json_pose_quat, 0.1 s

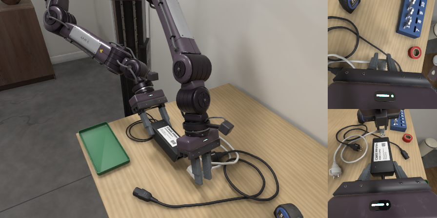R 560 221 105, 64 45 -62, 67 -72 17, 60. L 717 353 89, 44 20 -88, 68 -72 17, 24. Camera 1105 282 606, -79 -7 -61, -10 100 1
{"right": {"position": [0.560, 0.221, 0.105], "rotation": [0.085, -0.822, -0.366, -0.427], "gripper": 0.060}, "left": {"position": [0.717, 0.353, 0.089], "rotation": [0.007, -0.893, -0.376, -0.247], "gripper": 0.024}}

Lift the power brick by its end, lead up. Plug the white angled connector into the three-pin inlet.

{"right": {"position": [0.560, 0.221, 0.106], "rotation": [0.086, -0.821, -0.365, -0.430], "gripper": 0.050}, "left": {"position": [0.711, 0.347, 0.089], "rotation": [0.009, -0.895, -0.371, -0.247], "gripper": 0.000}}
